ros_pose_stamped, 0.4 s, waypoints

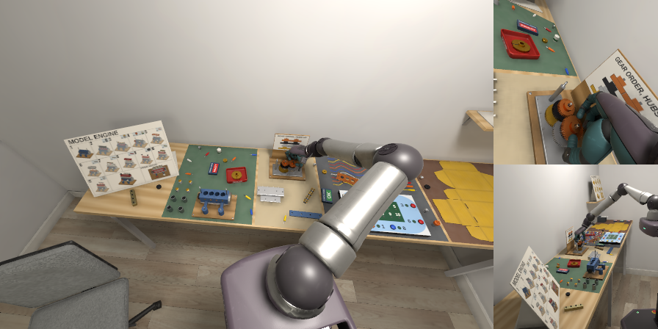R 588 -269 79, 2 2 -100, 90 44 2, 18, tips 17 23 107, 17 70 108, 7 43 73, -10 41 63, -22 40 57. Base. Camera 16 132 879, 61 -16 -78, -25 -97 0
pose: {position: {x: 0.5883, y: -0.2688, z: 0.0792}, orientation: {x: 0.531, y: 0.847, z: 0.012, w: 0.004}}
gripper: {position: 0.0182}
thumb: {thumb_x: 0.0171, thumb_y: 0.0233, thumb_z: 0.1066}
index: {index_x: 0.0170, index_y: 0.0697, index_z: 0.1082}
middle: {middle_x: 0.0067, middle_y: 0.0431, middle_z: 0.0728}
ring: {ring_x: -0.0104, ring_y: 0.0410, ring_z: 0.0627}
little: {little_x: -0.0221, little_y: 0.0399, little_z: 0.0567}
base: {forward: 0.0000, left: 0.0000, turn_left: 0.000}

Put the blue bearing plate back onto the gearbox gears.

pose: {position: {x: 0.5449, y: -0.2640, z: 0.1097}, orientation: {x: 0.581, y: 0.814, z: 0.012, w: 0.005}}
gripper: {position: 0.0236}
thumb: {thumb_x: 0.0161, thumb_y: 0.0203, thumb_z: 0.1066}
index: {index_x: 0.0161, index_y: 0.0738, index_z: 0.1081}
middle: {middle_x: 0.0057, middle_y: 0.0431, middle_z: 0.0738}
ring: {ring_x: -0.0104, ring_y: 0.0411, ring_z: 0.0655}
little: {little_x: -0.0211, little_y: 0.0398, little_z: 0.0585}
